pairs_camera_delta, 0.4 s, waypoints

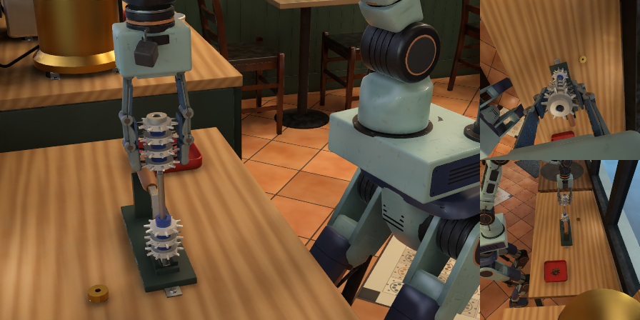R -116 -13 934, 1 91 42, -95 13 -27, 55. Base. Camera 592, 0 -91 -42

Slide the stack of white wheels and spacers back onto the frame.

position x=+0 y=+15 z=+7 rotation rx=+0.0 ry=+0.0 rz=+0.2 grip=-10 | base forward=+0 left=-1 turn_left=+0.0
